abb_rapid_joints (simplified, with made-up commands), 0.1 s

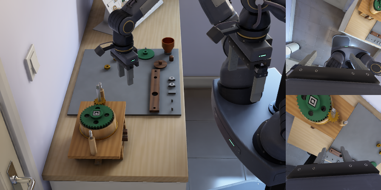R joints 20 27 29 98 -36 65 5, 463 -238 206, 0 -1 -100, 33 -94 1, 48. L joints -23 -11 7 87 -17 112 24, 268 220 493, 0 0 -100, 0 -100 0, 110. Torso joints 583. Base. Camera 653 864 1070, -17 -74 -65, -97 25 -4
T_ROB_R: MoveAbsJ [19.6,26.6,28.6,98.5,-36.4,65.3,5.3], v10, fine, tool0;
T_ROB_R: g_MoveTo 47.9;
T_ROB_L: MoveAbsJ [-22.6,-10.6,7.1,87.4,-17.3,112.3,24.1], v10, fine, tool0;
T_ROB_L: g_MoveTo 110.0;
Set_torso [583.1];
Set_base [0.0,0.0,0.0];

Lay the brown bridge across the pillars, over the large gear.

T_ROB_R: MoveAbsJ [27.0,23.3,29.6,108.1,-38.0,57.8,-10.0], v400, fine, tool0;
Set_base [-0.1,0.0,0.0];
